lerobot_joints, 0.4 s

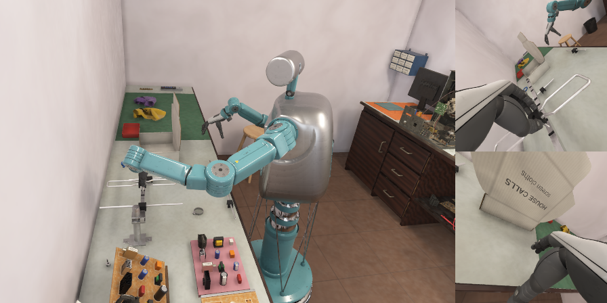R joints 25 39 -14 123 28 -88 30, 492 -282 103, 0 0 -100, 100 0 0, 96, tips 15 -12 123, 21 106 124, 4 106 125. L joints 70 62 -51 67 114 -75 -65, 557 398 181, 7 -14 -99, -47 87 -15, 19, tips 15 -30 125, 21 -63 125, 4 -64 125. Torso joints 262. Base. Camera 22 1313 886, 20 -86 -47, -96 -27 9
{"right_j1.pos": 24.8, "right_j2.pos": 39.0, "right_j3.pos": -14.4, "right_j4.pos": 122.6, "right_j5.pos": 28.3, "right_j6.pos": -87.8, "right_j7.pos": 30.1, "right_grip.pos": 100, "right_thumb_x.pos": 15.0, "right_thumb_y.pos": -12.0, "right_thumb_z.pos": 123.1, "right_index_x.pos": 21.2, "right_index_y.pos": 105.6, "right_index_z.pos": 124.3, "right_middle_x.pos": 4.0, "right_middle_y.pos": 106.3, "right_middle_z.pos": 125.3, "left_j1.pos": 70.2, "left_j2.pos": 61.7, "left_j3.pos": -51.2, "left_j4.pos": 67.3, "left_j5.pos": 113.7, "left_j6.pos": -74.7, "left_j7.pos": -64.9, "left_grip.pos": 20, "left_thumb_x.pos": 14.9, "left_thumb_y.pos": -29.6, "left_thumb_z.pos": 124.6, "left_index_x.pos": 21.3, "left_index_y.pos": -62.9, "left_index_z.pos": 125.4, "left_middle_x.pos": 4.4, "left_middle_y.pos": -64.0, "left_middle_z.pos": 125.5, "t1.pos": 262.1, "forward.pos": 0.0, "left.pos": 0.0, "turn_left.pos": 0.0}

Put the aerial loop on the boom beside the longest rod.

{"right_j1.pos": 24.7, "right_j2.pos": 39.0, "right_j3.pos": -14.4, "right_j4.pos": 122.5, "right_j5.pos": 28.3, "right_j6.pos": -87.8, "right_j7.pos": 30.1, "right_grip.pos": 100, "right_thumb_x.pos": 15.0, "right_thumb_y.pos": -12.0, "right_thumb_z.pos": 123.1, "right_index_x.pos": 21.2, "right_index_y.pos": 105.6, "right_index_z.pos": 124.3, "right_middle_x.pos": 4.0, "right_middle_y.pos": 106.3, "right_middle_z.pos": 125.3, "left_j1.pos": 69.6, "left_j2.pos": 61.5, "left_j3.pos": -51.3, "left_j4.pos": 66.8, "left_j5.pos": 114.1, "left_j6.pos": -74.5, "left_j7.pos": -66.1, "left_grip.pos": 4, "left_thumb_x.pos": 16.4, "left_thumb_y.pos": -50.1, "left_thumb_z.pos": 118.4, "left_index_x.pos": 20.0, "left_index_y.pos": -50.7, "left_index_z.pos": 120.8, "left_middle_x.pos": 4.0, "left_middle_y.pos": -56.5, "left_middle_z.pos": 122.3, "t1.pos": 262.2, "forward.pos": 0.1, "left.pos": 0.0, "turn_left.pos": 0.0}
